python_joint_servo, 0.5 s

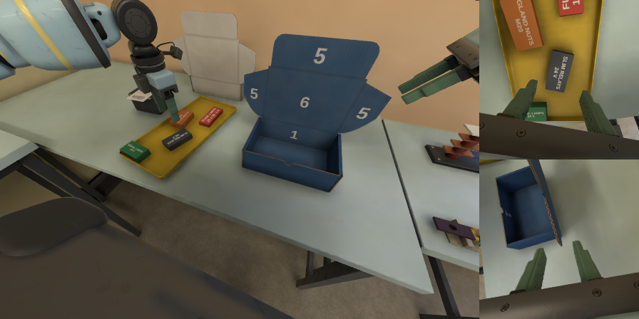R joints 134 27 -75 47 115 -94 -60, 675 -183 219, 3 57 -82, 100 -6 -1, 40. L joints 150 59 -109 95 103 -93 12, 531 379 119, 0 0 -100, -37 -93 0, 63. Torso joints 296. Base. Head 22 49. Camera 220 29 393, 61 24 -76, 37 -93 0
right.servo_j([2.332, 0.463, -1.313, 0.820, 2.008, -1.637, -1.039])
right.gripper.move(0.040)
left.servo_j([2.616, 1.037, -1.899, 1.658, 1.798, -1.619, 0.206])
left.gripper.move(0.063)
torso.move(0.296)
base.move(0.000, 0.000, 0.000)
head.move(0.382, 0.859)

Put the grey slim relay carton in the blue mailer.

right.servo_j([2.332, 0.464, -1.313, 0.823, 2.007, -1.635, -1.037])
left.servo_j([2.475, 1.057, -1.970, 1.699, 1.704, -1.431, 0.228])
head.move(0.380, 0.858)
